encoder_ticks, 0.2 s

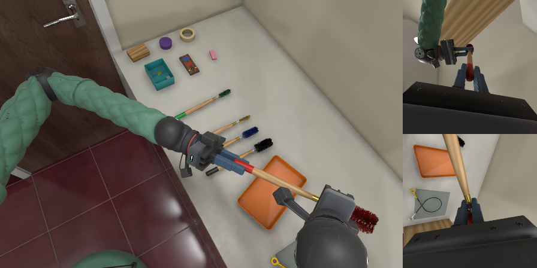R joints 67 17 -39 109 -137 109 -71, 818 -7 403, 61 20 -77, 59 54 61, 10. L joints 50 62 -51 127 -124 1 -125, 713 146 361, 53 -82 20, 75 35 -55, 17. Torso joints 587. Camera 529 38 927, 22 36 -91, 89 -45 4
2811,2246,1606,3292,488,3286,1240,10,2617,2753,1470,3495,641,2058,625,17,587

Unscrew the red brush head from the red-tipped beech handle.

2805,2292,1580,3332,480,3179,1265,0,2599,2746,1491,3495,781,2062,764,0,587
